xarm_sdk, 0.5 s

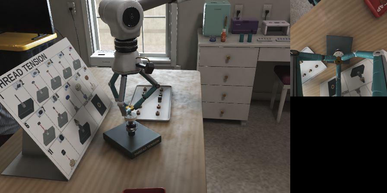R 568 -42 90, 0 0 -100, 82 58 0, 18, tips 0 -14 167, 13 7 166, -14 9 167. Base. Camera 300 582 494, 30 -84 -45, -95 -32 -3
arm.set_servo_cartesian([568.1, -42.3, 90.1, -179.9, -0.1, 125.1])
arm.set_gripper_position(87)
arm.move_thumb(0.0, -14.3, 166.6)
arm.move_index(13.1, 7.4, 166.5)
arm.move_middle(-14.5, 8.5, 166.7)
base.move(0.0, 0.0, 0.0)

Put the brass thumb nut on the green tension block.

arm.set_servo_cartesian([568.1, -42.5, 79.3, -179.9, -0.1, 125.1])
arm.set_gripper_position(17)
arm.move_thumb(0.0, -7.6, 163.2)
arm.move_index(2.4, 3.2, 161.5)
arm.move_middle(-1.7, 2.2, 159.7)
